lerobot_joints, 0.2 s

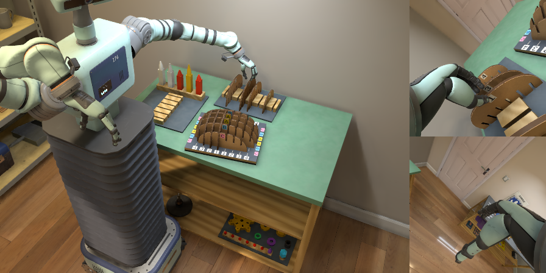R joints 40 135 -12 118 145 -75 47, 334 -352 601, 0 0 -100, 100 0 0, 81, tips 13 -10 103, 18 89 104, 3 90 105. L joints -9 68 3 57 125 -48 -45, 325 691 143, 10 0 -99, -99 -1 -10, 15, tips 13 -26 105, 18 -53 105, 4 -54 106. Torso joints 358. Base. Camera 858 -839 1190, -34 66 -67, 89 45 0
{"right_j1.pos": 39.7, "right_j2.pos": 134.8, "right_j3.pos": -11.6, "right_j4.pos": 118.1, "right_j5.pos": 145.3, "right_j6.pos": -75.1, "right_j7.pos": 47.4, "right_grip.pos": 100, "right_thumb_x.pos": 12.6, "right_thumb_y.pos": -10.3, "right_thumb_z.pos": 103.3, "right_index_x.pos": 17.8, "right_index_y.pos": 89.0, "right_index_z.pos": 104.3, "right_middle_x.pos": 3.4, "right_middle_y.pos": 89.6, "right_middle_z.pos": 105.3, "left_j1.pos": -9.5, "left_j2.pos": 67.7, "left_j3.pos": 3.4, "left_j4.pos": 57.2, "left_j5.pos": 125.0, "left_j6.pos": -47.9, "left_j7.pos": -44.9, "left_grip.pos": 19, "left_thumb_x.pos": 12.8, "left_thumb_y.pos": -25.8, "left_thumb_z.pos": 104.9, "left_index_x.pos": 18.0, "left_index_y.pos": -53.4, "left_index_z.pos": 105.5, "left_middle_x.pos": 3.7, "left_middle_y.pos": -53.7, "left_middle_z.pos": 105.5, "t1.pos": 358.2, "forward.pos": 0.0, "left.pos": 0.0, "turn_left.pos": 0.0}

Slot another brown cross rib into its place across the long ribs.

{"right_j1.pos": 39.7, "right_j2.pos": 134.8, "right_j3.pos": -11.6, "right_j4.pos": 118.1, "right_j5.pos": 145.3, "right_j6.pos": -75.1, "right_j7.pos": 47.4, "right_grip.pos": 100, "right_thumb_x.pos": 12.6, "right_thumb_y.pos": -10.3, "right_thumb_z.pos": 103.3, "right_index_x.pos": 17.8, "right_index_y.pos": 89.0, "right_index_z.pos": 104.3, "right_middle_x.pos": 3.4, "right_middle_y.pos": 89.6, "right_middle_z.pos": 105.3, "left_j1.pos": -9.7, "left_j2.pos": 67.8, "left_j3.pos": 3.5, "left_j4.pos": 57.6, "left_j5.pos": 124.9, "left_j6.pos": -47.7, "left_j7.pos": -44.6, "left_grip.pos": 19, "left_thumb_x.pos": 12.7, "left_thumb_y.pos": -25.8, "left_thumb_z.pos": 104.9, "left_index_x.pos": 17.9, "left_index_y.pos": -52.6, "left_index_z.pos": 105.1, "left_middle_x.pos": 3.7, "left_middle_y.pos": -53.9, "left_middle_z.pos": 105.6, "t1.pos": 358.2, "forward.pos": -0.1, "left.pos": -0.1, "turn_left.pos": 0.0}
